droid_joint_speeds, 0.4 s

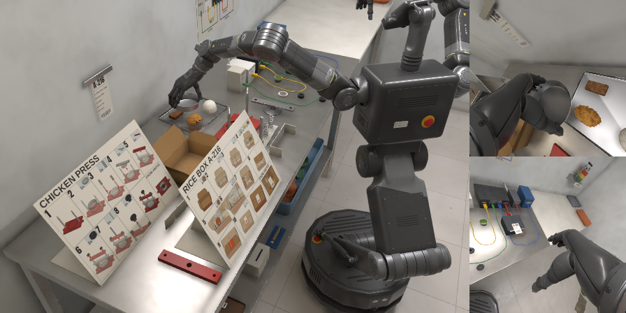R joints 132 16 -76 88 -90 104 -108, 436 -2 392, 0 0 -100, 100 0 0, 96, tips 15 -12 123, 21 106 124, 4 106 125, -13 107 122, -28 104 102. L joints 3 129 -40 83 98 -56 90, 273 761 148, 0 1 -100, 21 -98 -1, 96, tips 15 12 123, 21 -110 122, 4 -106 125, -12 -102 122, -28 -100 104. Torso joints 242. Base. Camera -1136 805 1031, 75 -13 -64, -17 -99 0

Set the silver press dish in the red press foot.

[0.00, -0.01, 0.00, -0.01, 0.00, 0.00, 0.00, 0.00, 0.000, 0.000, 0.000, 0.000, 0.000, 0.000, 0.000, 0.000, 0.000, 0.000, 0.000, 0.000, 0.000, 0.000, 0.000, 0.45, 0.18, -0.04, 0.93, -0.46, 0.00, 0.39, 0.06, 0.000, 0.004, 0.000, 0.000, 0.000, 0.000, 0.000, 0.000, 0.000, 0.002, 0.003, 0.002, 0.000, 0.000, 0.000, 0.000, 0.000, 0.000, 0.000]
